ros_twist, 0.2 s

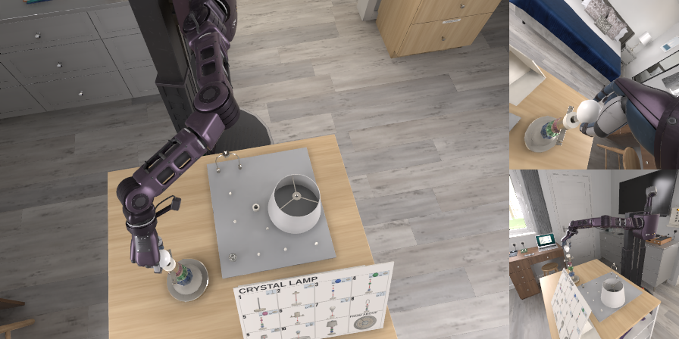R 50 -771 350, 0 0 -100, 17 -99 0, 25, tips 13 13 104, 13 64 105, 5 38 53, -8 36 47, -18 35 43. Base. Camera 324 -924 1248, -8 42 -91, 99 12 -3

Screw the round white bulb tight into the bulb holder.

twist: {linear: {x: 0.005, y: 0.001, z: -0.009}, angular: {x: 0.00, y: 0.00, z: 0.00}}
gripper: {position: 0.010}
thumb: {thumb_x: 0.000, thumb_y: 0.000, thumb_z: 0.000}
index: {index_x: 0.000, index_y: 0.000, index_z: 0.000}
middle: {middle_x: 0.000, middle_y: 0.000, middle_z: 0.000}
ring: {ring_x: 0.000, ring_y: 0.000, ring_z: 0.000}
little: {little_x: 0.000, little_y: 0.000, little_z: 0.000}
cmd_vel: {linear: {x: 0.000, y: 0.000}, angular: {z: 0.00}}
